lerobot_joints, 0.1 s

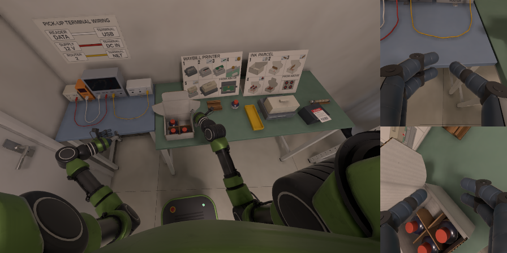R joints -11 -9 114 21 -34 125, 582 -131 144, 66 -10 -74, -57 -71 -42, 44, tips 0 -31 146, 12 30 146, -12 30 147. L joints 40 -2 106 66 -99 34, 535 363 148, 82 -12 -56, -14 -99 0, 14, tips 0 16 145, 12 -15 147, -12 -15 146. Torso joints 712. Base. Camera 99 -8 852, 51 -7 -86, -13 -99 0
{"right_j1.pos": -11.1, "right_j2.pos": -9.2, "right_j3.pos": 114.2, "right_j4.pos": 21.3, "right_j5.pos": -34.5, "right_j6.pos": 125.2, "right_grip.pos": 35, "right_thumb_x.pos": 0.0, "right_thumb_y.pos": -31.3, "right_thumb_z.pos": 145.5, "right_index_x.pos": 11.5, "right_index_y.pos": 30.1, "right_index_z.pos": 146.3, "right_middle_x.pos": -11.5, "right_middle_y.pos": 30.1, "right_middle_z.pos": 146.6, "left_j1.pos": 40.3, "left_j2.pos": -1.7, "left_j3.pos": 105.6, "left_j4.pos": 65.9, "left_j5.pos": -99.4, "left_j6.pos": 34.4, "left_grip.pos": 11, "left_thumb_x.pos": 0.0, "left_thumb_y.pos": 16.5, "left_thumb_z.pos": 145.1, "left_index_x.pos": 11.5, "left_index_y.pos": -15.0, "left_index_z.pos": 146.6, "left_middle_x.pos": -11.5, "left_middle_y.pos": -14.6, "left_middle_z.pos": 146.4, "t1.pos": 711.9, "forward.pos": 0.0, "left.pos": 0.0, "turn_left.pos": 0.0}

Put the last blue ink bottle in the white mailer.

{"right_j1.pos": 0.8, "right_j2.pos": -9.8, "right_j3.pos": 113.0, "right_j4.pos": 40.3, "right_j5.pos": -36.1, "right_j6.pos": 105.7, "right_grip.pos": 35, "right_thumb_x.pos": 0.0, "right_thumb_y.pos": -30.6, "right_thumb_z.pos": 145.5, "right_index_x.pos": 11.5, "right_index_y.pos": 30.2, "right_index_z.pos": 146.3, "right_middle_x.pos": -11.5, "right_middle_y.pos": 29.5, "right_middle_z.pos": 146.6, "left_j1.pos": 40.3, "left_j2.pos": -1.7, "left_j3.pos": 105.6, "left_j4.pos": 65.8, "left_j5.pos": -99.3, "left_j6.pos": 34.4, "left_grip.pos": 11, "left_thumb_x.pos": 0.0, "left_thumb_y.pos": 16.8, "left_thumb_z.pos": 145.1, "left_index_x.pos": 11.5, "left_index_y.pos": -14.4, "left_index_z.pos": 146.5, "left_middle_x.pos": -11.5, "left_middle_y.pos": -14.5, "left_middle_z.pos": 146.4, "t1.pos": 711.9, "forward.pos": 0.0, "left.pos": 0.0, "turn_left.pos": 0.0}
